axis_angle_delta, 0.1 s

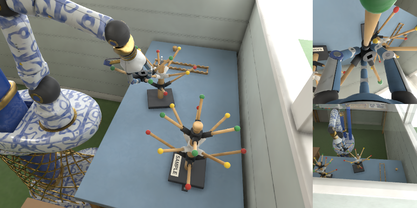R 429 72 294, 18 40 -90, 39 81 44, 35, tips 0 -21 147, 25 10 153, -26 12 154. Base. Camera 531 -600 819, -4 70 -71, 100 7 1

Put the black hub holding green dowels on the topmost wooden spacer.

position: 2.4 5.4 2.1; rotation: 0.12 -0.04 -0.99 3.9; gripper: 2.0; thumb: 0.0 -0.1 0.0; index: -1.4 -0.2 -0.3; middle: 1.4 -0.3 -0.3
base: 0.0 0.0 0.0
